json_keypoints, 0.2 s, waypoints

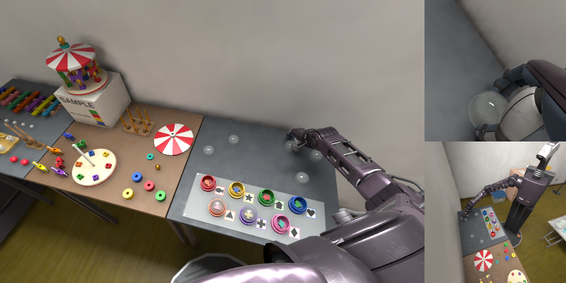R 437 -482 14, 0 0 -100, 97 -25 0, 37, tips 13 15 104, 20 65 105, 5 64 105, -8 33 49, -18 33 44. Base. Head -20 54. Camera 118 -29 678, 55 -20 -81, -34 -94 0
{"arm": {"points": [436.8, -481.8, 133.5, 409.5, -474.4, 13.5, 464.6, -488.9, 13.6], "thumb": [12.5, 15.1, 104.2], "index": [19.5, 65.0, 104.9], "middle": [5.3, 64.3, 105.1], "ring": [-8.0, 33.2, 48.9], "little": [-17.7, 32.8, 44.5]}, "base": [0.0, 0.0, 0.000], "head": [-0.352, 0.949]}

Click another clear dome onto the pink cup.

{"arm": {"points": [435.3, -482.2, 133.9, 415.2, -476.7, 13.9, 455.8, -487.4, 13.9], "thumb": [15.6, 48.6, 92.0], "index": [17.9, 47.3, 101.1], "middle": [4.7, 45.5, 99.1], "ring": [-8.1, 33.4, 48.7], "little": [-17.7, 33.8, 43.5]}, "base": [-0.1, 0.0, 0.000], "head": [-0.350, 0.947]}
